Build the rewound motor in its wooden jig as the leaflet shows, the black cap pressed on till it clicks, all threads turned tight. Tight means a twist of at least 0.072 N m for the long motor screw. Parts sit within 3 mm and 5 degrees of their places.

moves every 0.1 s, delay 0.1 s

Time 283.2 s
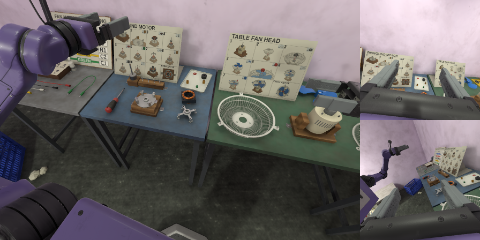C551 R593569339407507537537519591094e624538242 L458539376543507590590496457094e380582282

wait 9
L501504500499500501500
L504511501497501503500
L508522501494502506500e499492499
L512533502491504509500e498489499
L515544500488506512500e498487499
L518553498486508514500e498486500
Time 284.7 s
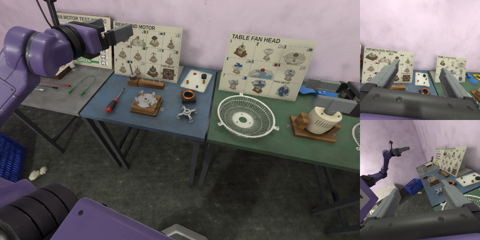C551 R593570339407507537537519591094e624538242 L460545377544514589590498456094e380581282

L520560495484509515500e499484502
L522565491483511516500e500483504
L523568487482512516500e500484507
L523567482482513515500e501485509
L522565479482514513500e503489510
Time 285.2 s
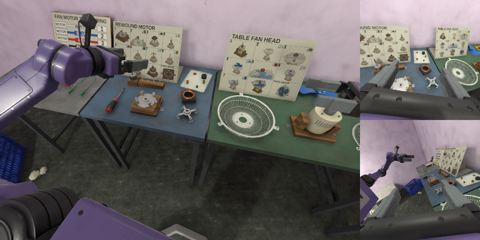C551 R593570339407507537537519591094e624538242 L468570375549542576582505444094e379575283

L519558477483514511500e503491510
Re499498501 L516551477484513509500e503492509
L513542478487511507500
L511532482489508505500
L507521488493505504500
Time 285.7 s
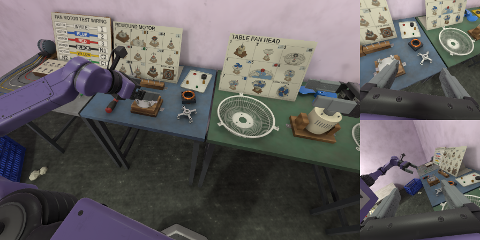C551 R593570339407507537537519591094e623538242 L476594366553566554570502428094e381571286

L504511493496503502500
hold
hold
hold
hold
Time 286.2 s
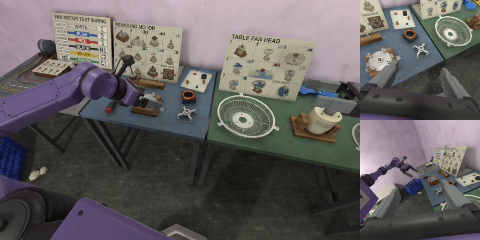C551 R593570339407507537537519591094e623538242 L478599362553571547566500425094e381571288

hold
hold
hold
hold
hold
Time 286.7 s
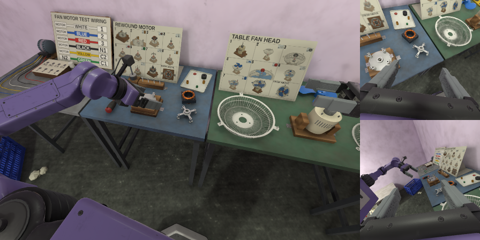C551 R593570339407507537537519591094e623538242 L478599362553571547566500425094e381571288

hold
R498500502500501501500
R495500506501503503500e503505499
R492500511502505504500e504508499
R489500515503507506500e506511499
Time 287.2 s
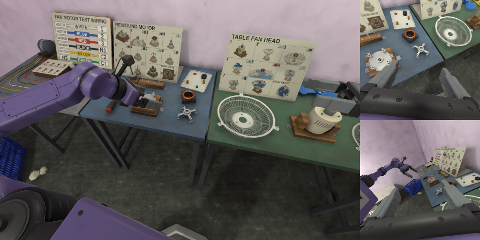C551 R592570339408506538538520590094e623538242 L478599362553571547566500425094e381571288

R487500519503509507500e506512499
R484500523503512509500e507514499
R483501526502514509500e508516498
R482502527501516509500e509518497
R483504527500518508500e510520496
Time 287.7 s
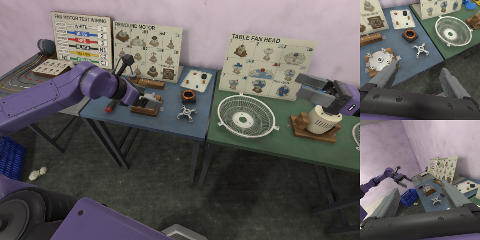C551 R587570347413495550548521585094e626543242 L478599362553571547566500425094e381571288

R484506526499520506500e510521494
R486509523497521504500e510522492
R486511519494521502500e510523491
R487514514492521499500e510524489
R488517508490519496500e510524487
